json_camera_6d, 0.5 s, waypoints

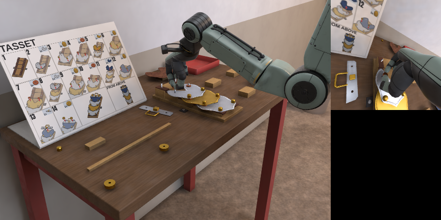R 35 -77 1129, 1 90 43, -33 -41 85, 4, tips 23 39 129, 25 69 131, 8 54 78, -13 51 69. Base. Camera 1277, -1 -90 -43
{"arm": {"position": [0.035, -0.077, 1.129], "rotation": [-0.945, 0.148, -0.292, -0.327, -0.409, 0.852], "gripper": 0.004, "thumb": [0.023, 0.039, 0.129], "index": [0.025, 0.069, 0.131], "middle": [0.008, 0.054, 0.078], "ring": [-0.013, 0.051, 0.069]}, "base": [0.000, 0.000, 0.000]}

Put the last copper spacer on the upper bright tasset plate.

{"arm": {"position": [0.035, -0.072, 1.131], "rotation": [-0.945, 0.149, -0.291, -0.327, -0.410, 0.852], "gripper": 0.000, "thumb": [0.023, 0.044, 0.127], "index": [0.025, 0.064, 0.129], "middle": [0.008, 0.054, 0.078], "ring": [-0.013, 0.051, 0.069]}, "base": [0.000, 0.000, 0.000]}
